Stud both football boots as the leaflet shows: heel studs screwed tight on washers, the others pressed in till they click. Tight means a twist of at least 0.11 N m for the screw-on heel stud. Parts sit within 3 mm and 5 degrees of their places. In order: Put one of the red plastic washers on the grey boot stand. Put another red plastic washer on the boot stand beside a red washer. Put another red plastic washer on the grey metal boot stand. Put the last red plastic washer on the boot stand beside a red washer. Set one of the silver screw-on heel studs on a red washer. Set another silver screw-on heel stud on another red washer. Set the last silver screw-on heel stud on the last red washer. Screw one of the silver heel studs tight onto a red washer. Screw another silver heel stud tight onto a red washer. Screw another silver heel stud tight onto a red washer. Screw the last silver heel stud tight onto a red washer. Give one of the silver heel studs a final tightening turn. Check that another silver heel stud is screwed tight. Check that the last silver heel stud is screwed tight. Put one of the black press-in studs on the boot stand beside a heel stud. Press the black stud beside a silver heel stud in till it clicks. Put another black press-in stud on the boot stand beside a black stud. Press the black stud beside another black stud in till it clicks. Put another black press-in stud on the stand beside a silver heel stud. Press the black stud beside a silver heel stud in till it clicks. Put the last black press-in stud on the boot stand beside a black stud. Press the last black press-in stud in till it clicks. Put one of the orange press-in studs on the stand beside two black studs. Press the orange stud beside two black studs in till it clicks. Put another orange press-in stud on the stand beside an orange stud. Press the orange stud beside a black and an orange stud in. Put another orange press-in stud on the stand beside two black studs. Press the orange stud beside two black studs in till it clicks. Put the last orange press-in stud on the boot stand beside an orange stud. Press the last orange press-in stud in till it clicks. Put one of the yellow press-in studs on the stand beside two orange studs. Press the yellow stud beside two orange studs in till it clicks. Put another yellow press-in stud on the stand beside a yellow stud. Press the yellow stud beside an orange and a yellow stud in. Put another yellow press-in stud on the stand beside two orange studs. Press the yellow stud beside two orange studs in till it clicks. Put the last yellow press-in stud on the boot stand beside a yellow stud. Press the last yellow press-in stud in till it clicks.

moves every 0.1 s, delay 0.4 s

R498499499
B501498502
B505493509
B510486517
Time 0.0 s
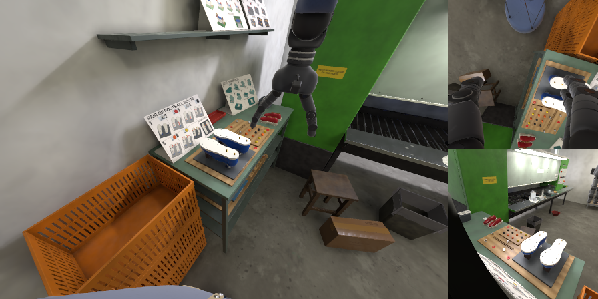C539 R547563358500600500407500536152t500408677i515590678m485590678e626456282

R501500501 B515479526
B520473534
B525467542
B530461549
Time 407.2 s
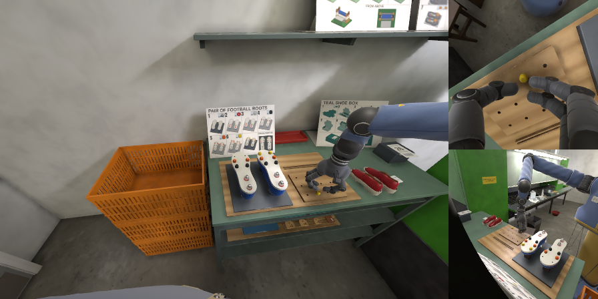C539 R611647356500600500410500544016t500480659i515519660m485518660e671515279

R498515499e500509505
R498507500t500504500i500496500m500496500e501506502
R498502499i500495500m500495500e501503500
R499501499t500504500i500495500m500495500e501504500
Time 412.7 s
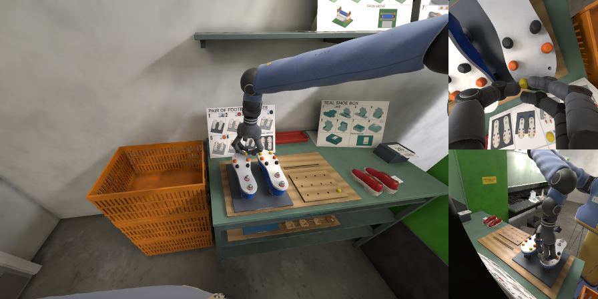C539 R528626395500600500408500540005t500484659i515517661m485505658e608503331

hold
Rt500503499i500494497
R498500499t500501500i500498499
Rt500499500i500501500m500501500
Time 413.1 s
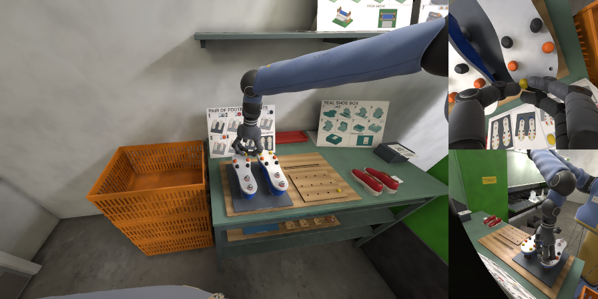C539 R528628395500600500408500540005t500484659i515517661m485505658e608504331

Rt500498500i500502500m500503500
R499498500t500496499i500504500m500504500
R499494499500500501500t500495500i500505500m500505500
R498489499501500502500t500497500i500503500m500508501
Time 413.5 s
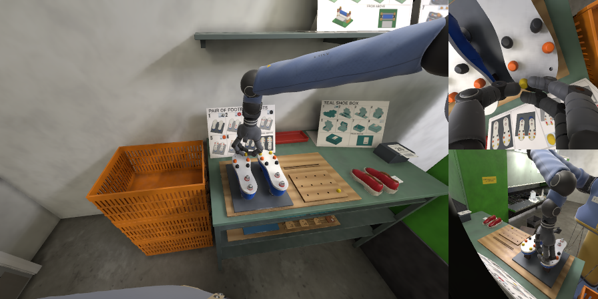C539 R528628395500600500408500540005t500484659i515517661m485505658e608504331

R495488499501500503500t500499500i500499499m500509501
R492489500502500504500m500507501
R488494500502500504500t500501500m500504501
R486498500502500504500m500502501e503504500
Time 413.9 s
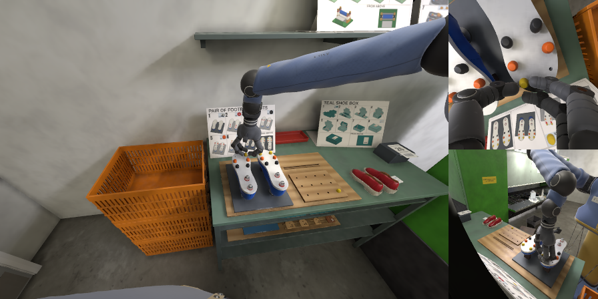C539 R528627395500600500408500540012t500480659i515520661m485509658e609504331

R490505500i500499500
R496509500
R498512500
R498514500
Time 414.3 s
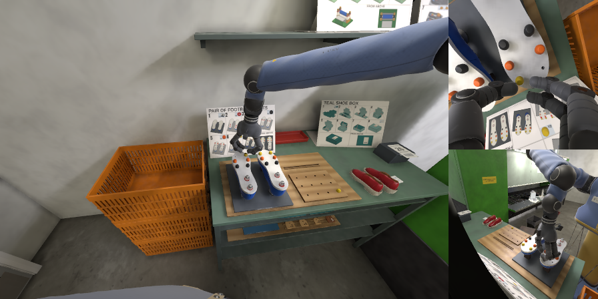C539 R525623395494600503408494540017t500479659i515519660m485517659e612504329

R498513500
R497511500500499501500t500497505
hold
Rt500496507
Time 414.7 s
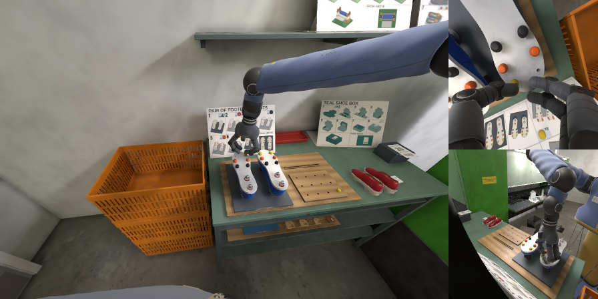C539 R523625396493600503409492540015t500481656i515519660m485518660e612505330

R497509501t500496508
R497503501t500495509
R499496500t500495510
R513490495500500501500t500495509
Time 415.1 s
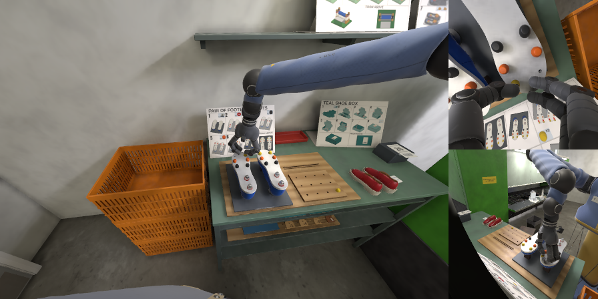C539 R523626396493600503408492539014t500482654i515519660m485518660e611506331

R531486489e529491481
R546487484500501500500t500497502e538490475
R551492481t500502496e540495474
R552497481t500503495e539499474
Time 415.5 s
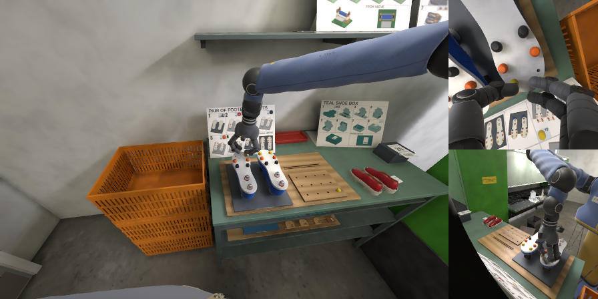C539 R523625396493600503408492539015t500481659i515519660m485518660e612505330

R552499482499500499500t500503495e537500473
R552501483499501498500e535500473
R552502482499501498500e534501472
R552501482e533502471
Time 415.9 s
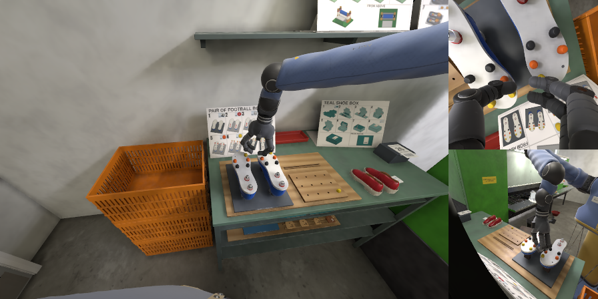C539 R540621390493600503409492540019t500477663i515519660m485518660e626501320

R553501482499501498500e532503470
R553502482e529503470
R552504482499501498500e528504470
R551505483e527506471
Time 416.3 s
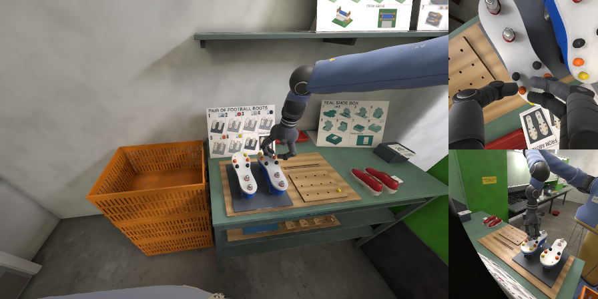C539 R563622383494600503409493541016t500480659i515519660m485518660e642500307

R551506483499501498500e526507471
R552507482e524508471
R552509482499501498500e523509471
R551511482e521510472
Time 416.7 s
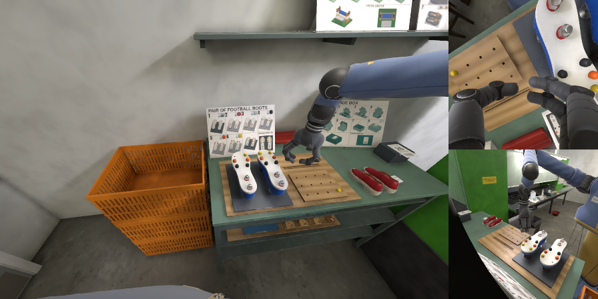C539 R586623375496600502409495542016t500480659i515519660m485518660e655501294

R549515483499500498500e520512474
R548521484e519516477
R544526485499501498500e517518481
R533530488e513519489
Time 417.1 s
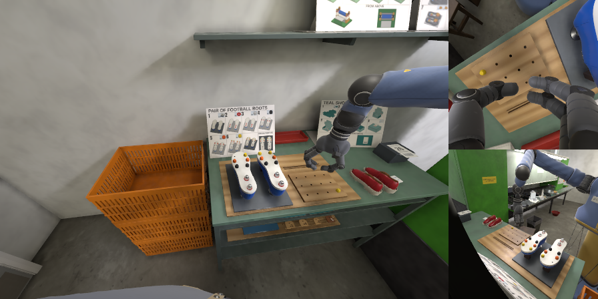C539 R609627368497600501410497543016t500480659i515519660m485518660e666504280

R521530492e509519496
R510524496e504515502
R503515499
R499506499
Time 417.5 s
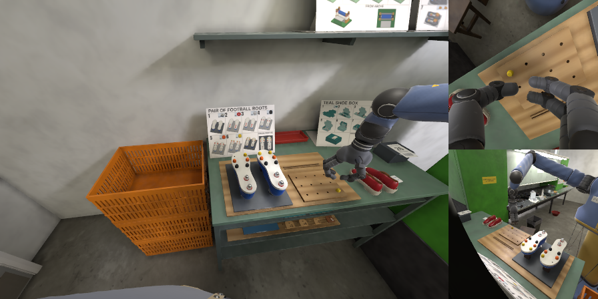C539 R630636362498600500410499543016t500480659i515519660m485518660e674510270

hold
R499499499
hold
hold
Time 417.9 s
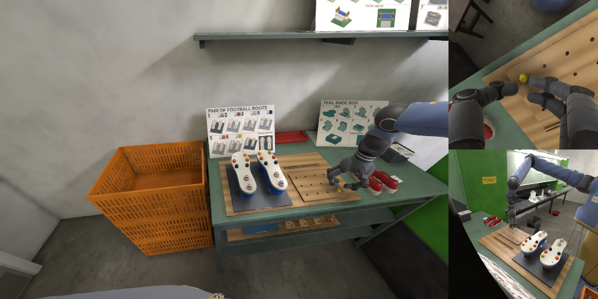C539 R636647360499600499410499544016t500480659i515519660m485518660e676515269

hold
R498508500e504516502
R498516500e507527502
R499515500e505522502
R499507500t500504500i500496500m500496500
